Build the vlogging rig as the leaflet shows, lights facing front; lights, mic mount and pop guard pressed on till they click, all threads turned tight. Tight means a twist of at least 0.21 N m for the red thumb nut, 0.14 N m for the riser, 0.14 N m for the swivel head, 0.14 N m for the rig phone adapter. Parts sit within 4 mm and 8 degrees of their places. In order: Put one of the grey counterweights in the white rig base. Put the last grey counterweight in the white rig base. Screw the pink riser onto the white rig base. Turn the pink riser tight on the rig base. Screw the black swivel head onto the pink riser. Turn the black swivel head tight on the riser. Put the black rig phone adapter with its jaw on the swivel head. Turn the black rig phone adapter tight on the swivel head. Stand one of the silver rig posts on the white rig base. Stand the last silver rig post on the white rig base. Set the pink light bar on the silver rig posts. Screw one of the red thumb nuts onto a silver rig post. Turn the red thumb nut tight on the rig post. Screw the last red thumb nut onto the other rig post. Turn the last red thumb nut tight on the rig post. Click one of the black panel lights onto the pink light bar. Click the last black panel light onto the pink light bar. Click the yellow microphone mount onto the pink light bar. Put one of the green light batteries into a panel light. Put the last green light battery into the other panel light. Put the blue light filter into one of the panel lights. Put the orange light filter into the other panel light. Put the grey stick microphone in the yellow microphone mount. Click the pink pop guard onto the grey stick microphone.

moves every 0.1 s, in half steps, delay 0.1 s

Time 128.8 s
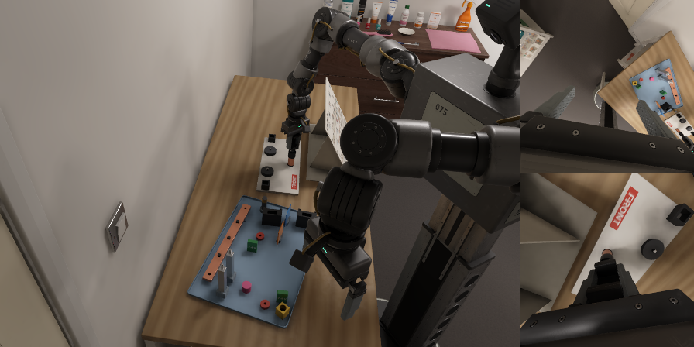C541 R549768598500600501419500441036e569638599 L536658355500600500455500589110e599584354

R501498498498498499500
R502500501
hold
R501500503500470500500
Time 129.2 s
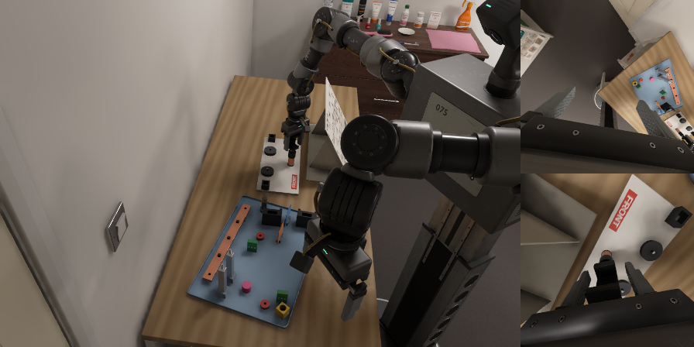C541 R549767597500600500419500441063e569638599 L536658354500600500455500589110e599584354

R500500500500426500500
R500500500500394500500
R501500498500384500500
R500498500500384500500
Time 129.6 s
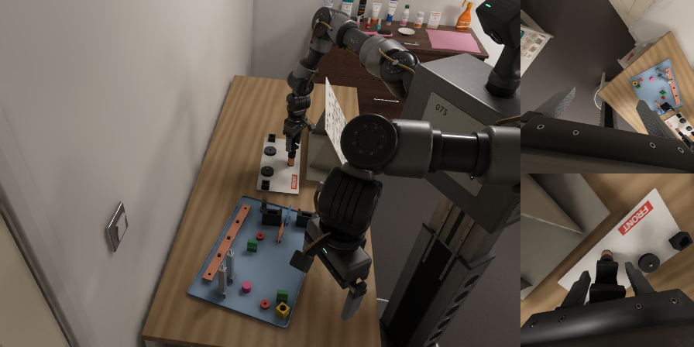C541 R549768597500600500449500414063e569638599 L536658355500600500455500589110e599584354

R500500500499384502500
R500500500499384502500
R500500500500384500500
R500498500502384501500
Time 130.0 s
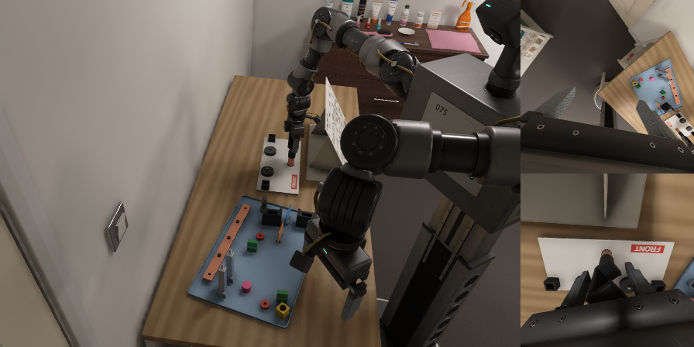C541 R549768597500600499525499403063e568638599 L536658355500600500455500589110e599584354

R500500500502384501500
R501500498500384500500
R501500498500384500500
R500500500500384500500
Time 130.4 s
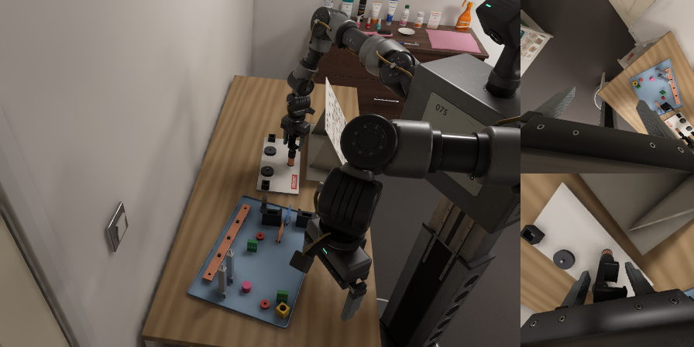C541 R549768597500600500586500449063e568638599 L536658355500600500455500589110e599584354

R500500500500384500500e505502503 Le500500500
R500500500500384500500
R500498500499386502462
R502498501500416500500
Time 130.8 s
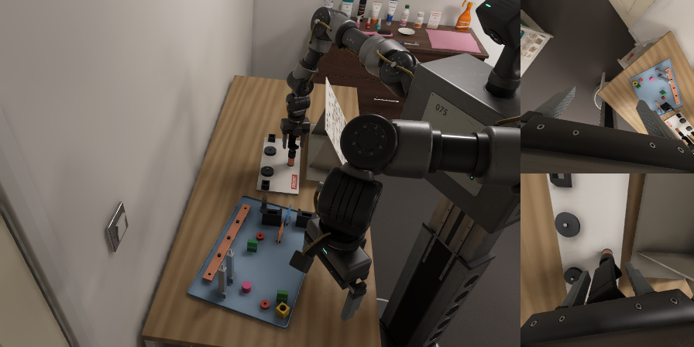C541 R549768597500600500597500525063e568638599 L536658355500600500455500589110e599584354

R500498500500458500500
R501500498
hold
hold
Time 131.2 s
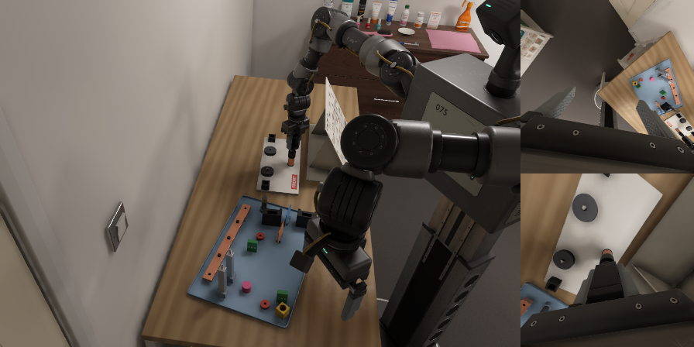C541 R549767597500600500581500559036e568638599 L536658355500600500455500589110e599584354

hold
R499500497500532500500
R499500497500574500500
R499500497500606500500
R501500498500616500500
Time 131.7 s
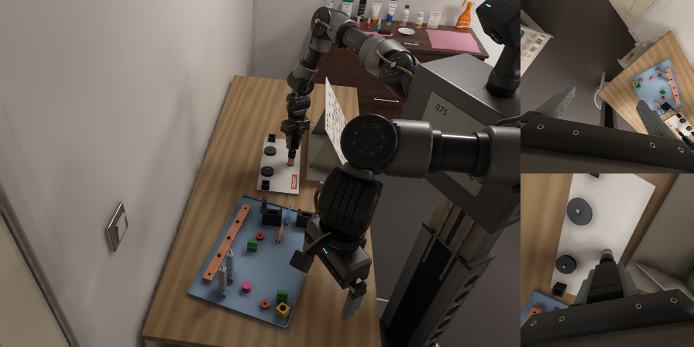C541 R549767597500600500591500541036e568637599 L536658355500600500455500589110e599584354

R501500498500618500500
R501500498500616500500
R501500498500616500500
R501500498498616499500
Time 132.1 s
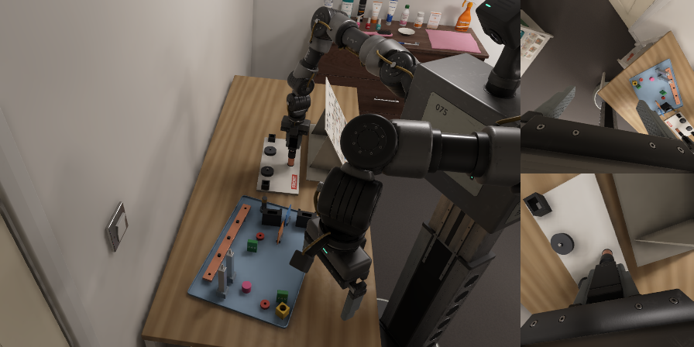C541 R549767597500600500594500465036e568637599 L536658355500600500455500589110e599584354

R501500498498616499500
R501500498498616499500
R501500498500616500500
R501500498498616499500
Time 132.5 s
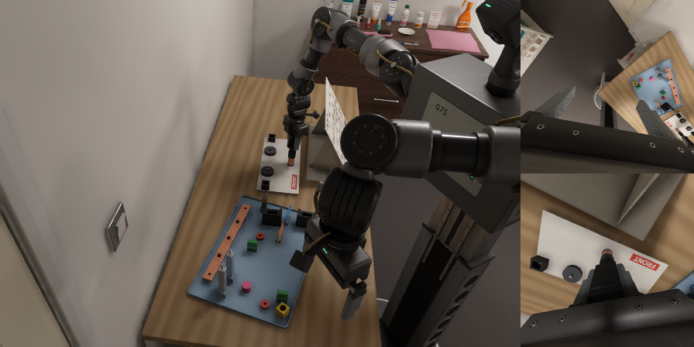C541 R549767598500600500542500409036e568637599 L536658355500600500455500589110e599584354

R501500498498616499500e506504502 Le500500500
R501500498498616499500
R499500497498618499500
R501500498498614499500
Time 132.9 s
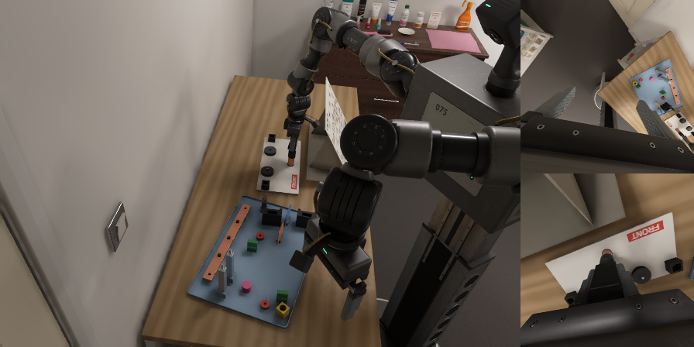C541 R549767598500600500465500406036e569638599 L536658355500600500455500589110e599584354

R501500496498584499500
R501500496498544499500
hold
hold
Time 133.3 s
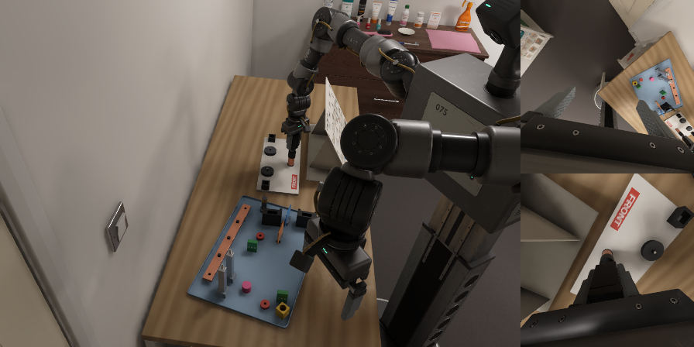C541 R549768598500600500419500441036e569638599 L536658355500600500455500589110e599584354

R501498498500500500500
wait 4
R501498498500500500500
hold
hold
hold
R501498498500500500527
hold
hold
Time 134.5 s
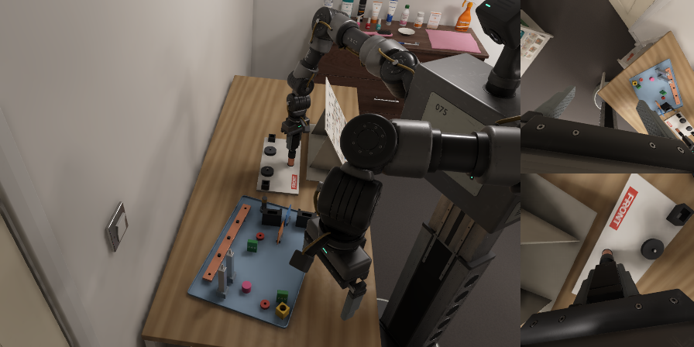C541 R549768598500600501419500442036e569638599 L536658355500600500455500589110e599584354

hold
hold
hold
R500500500498482499500
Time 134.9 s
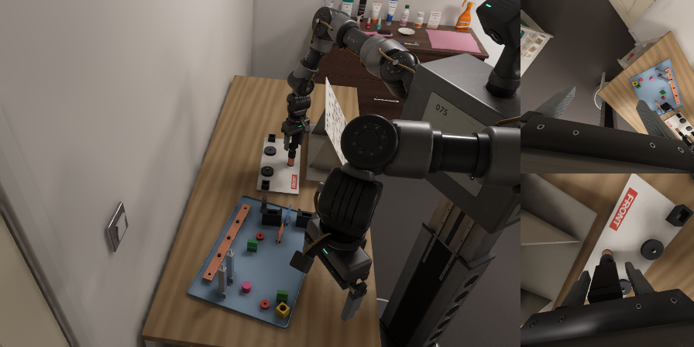C541 R549767597500600501419500442063e569638599 L536658354500600500455500589110e599584354

R500502500498442499500
R501502498500404500500
R501502498500386500500
R498500499500384500500
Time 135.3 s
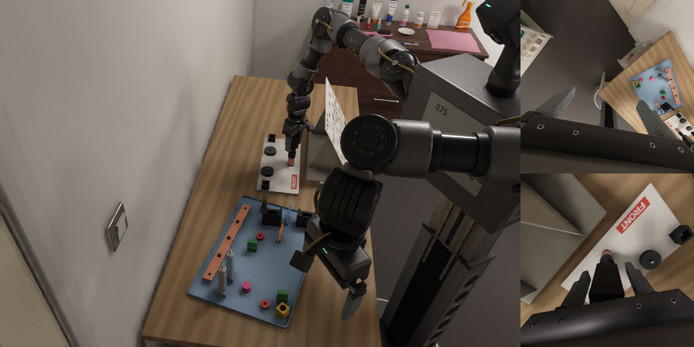C541 R549768597500600500442500418063e568638599 L536658355500600500455500589110e599584354

R500500500500384500500
R500500500499384502500
R501500498500384500500
R500498500500384500500
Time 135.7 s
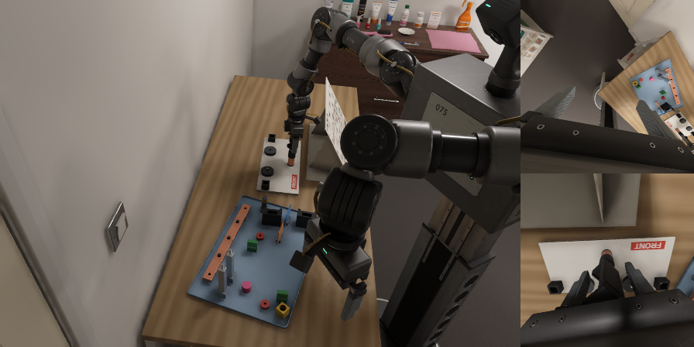C541 R549768597500600500517500401063e568638599 L536658355500600500455500589110e599584354

R500498500500384500500
R500500500500384500500
R500500500500384500500
R500500500500386500500
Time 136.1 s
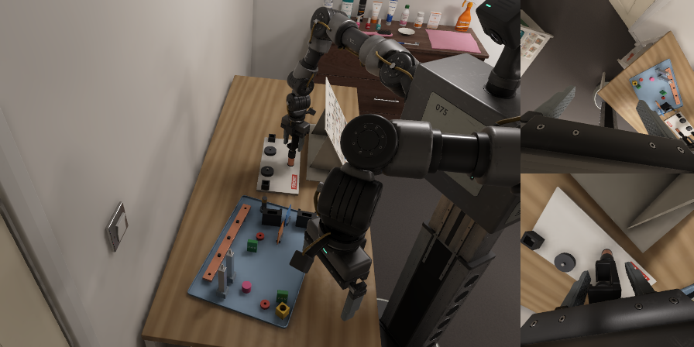C541 R549768597500600500582500443063e567638598 L536658355500600500455500589110e599584354

R500500500499386502500
R501500498499384502500
R501500498500382500500
R500498500502400501462
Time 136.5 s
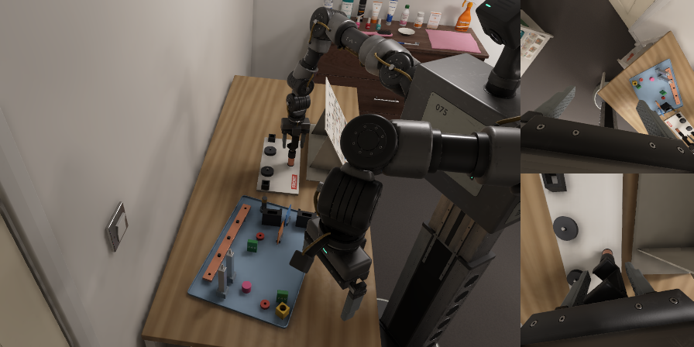C541 R549768597500600499599500517063e567637598 L536658355500600500455500589110e599584354

R500498500500442500500
R502500501500478500500
hold
hold
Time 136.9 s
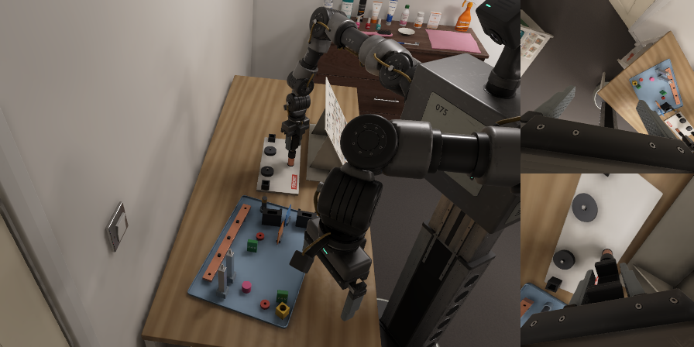C541 R549768597500600500581500559038e567637598 L536658355500600500455500589110e599584354

hold
R498500499500504500500
R498500499500514500500e508502503 Le500500500
R498500499500530500500
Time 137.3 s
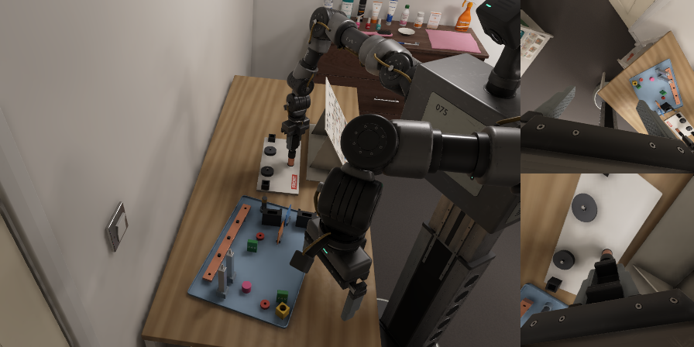C541 R549768597501600500582500558036e567637598 L536658355500600500455500589110e599584354

R498500499499550502500
R500500500499564502500
R500500500500570500500
R498500499500570500500
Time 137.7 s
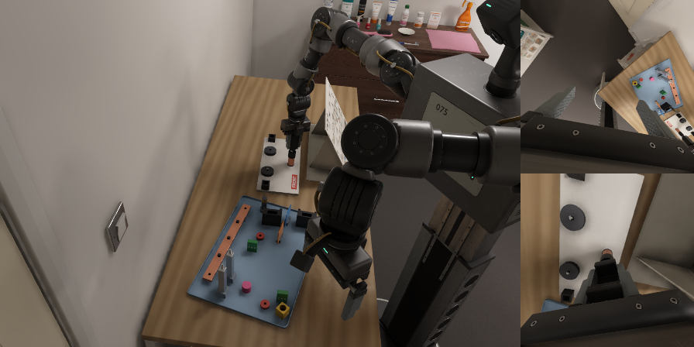C541 R549768597500600499596500527036e568638599 L536658355500600500455500589110e599584354

R498500499500570500500
R500500500500572500500
R500500500500572500500
R500500500500488500500
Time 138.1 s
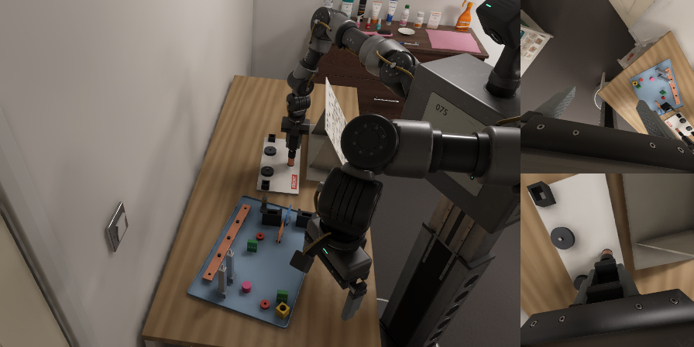C541 R549768597500600500598500480036e568638599 L536658355500600500455500589110e599584354

hold
hold
hold
hold
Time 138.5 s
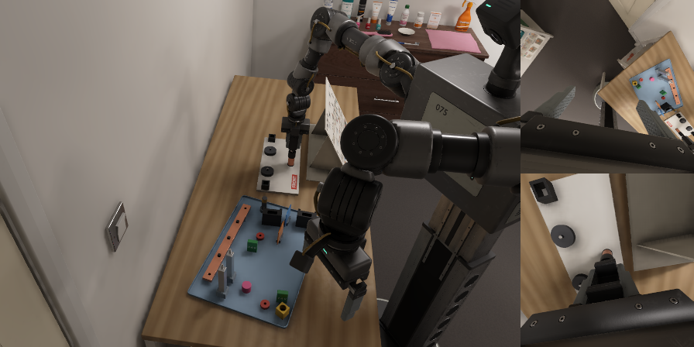C541 R549768597500600500600500490036e567638599 L536658355500600500455500589110e599584354

R500500500500500500515
hold
hold
hold
R500494500
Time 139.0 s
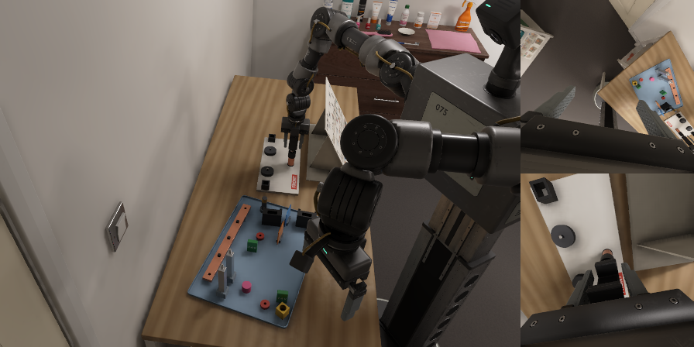C541 R549768597500600500600500490051e567638599 L536658355500600500455500589110e599584354

R501472498
R500444500
R500406500
R500384493
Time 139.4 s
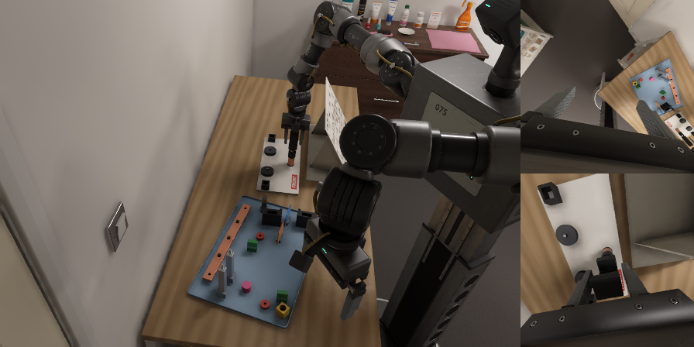C541 R549761597500600500600500490051e570634600 L536658355500600500455500589110e599584354

R485396457500504500500
R467430416500508500500e519482503
R452462384500508500500e485520497
R446482374500508500496
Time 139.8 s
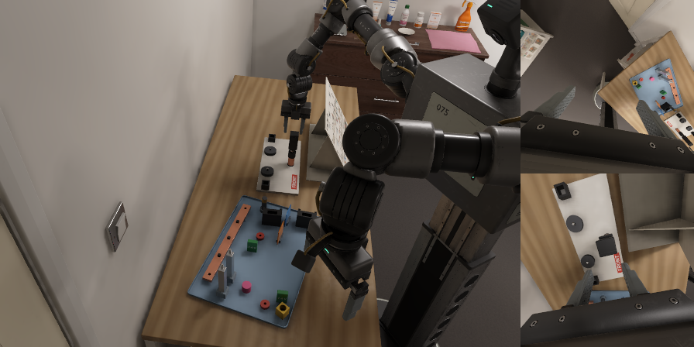C541 R546743587499600500599501487051e578622601 L537658354500600500455500589110e599584354

R444492367501506498500
R445496368498506499494
R446496367498506499500
R450496369500506500500
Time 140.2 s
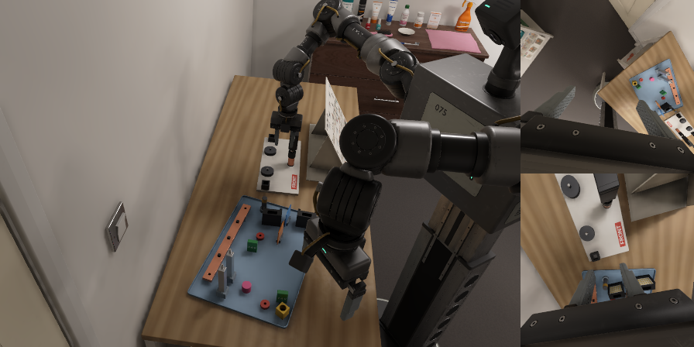C541 R535741562500600500598500483045e569632599 L536658355500600500455500589110e599584354

R446498367500504500500
R445500368500504500495
R445502368500504500500e403574415
R447504369500506500500e400552401
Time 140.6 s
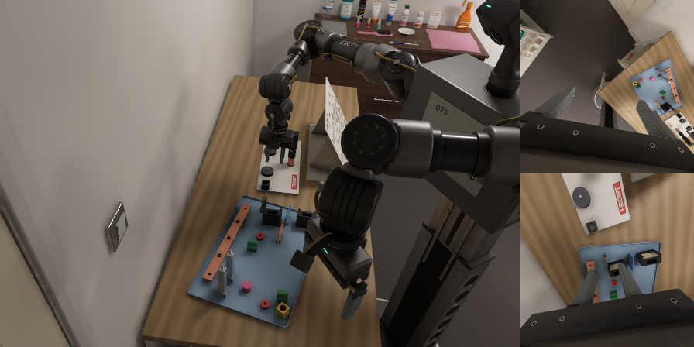C541 R525741536500600499598500479040e552648589 L536658355500600500455500589110e600584354

R448504368e399526391
R450504369500504500500e402504383
R449504371500504500500e410488379
R447504369500506500500e415470367
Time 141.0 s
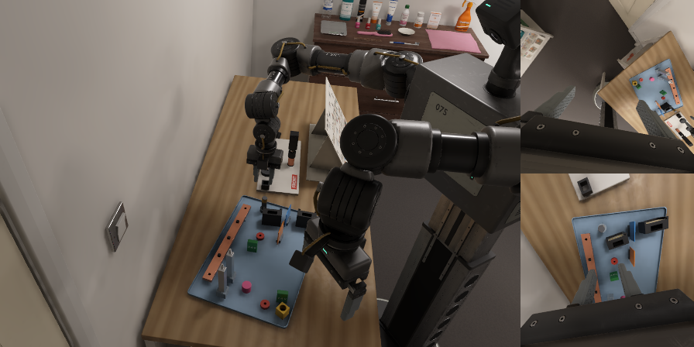C541 R514742510500600500597500476040e532654568 L536658355500600500455500589110e599584354

R446506371e427468363
R446508371502504501500e443486364
R448510372500506500500e458506364
R449512371500506500500e469512362
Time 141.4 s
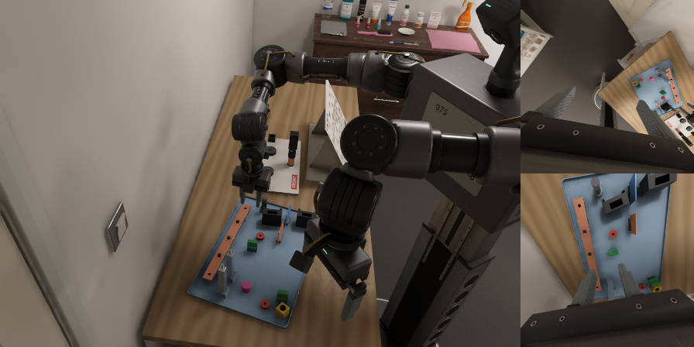C541 R504743485500600500596500473040e518650542 L536658354500600500455500589110e599584354

R449516373499506502500
R452520377499506502500
R462526401499508502500
R472532429499508502500
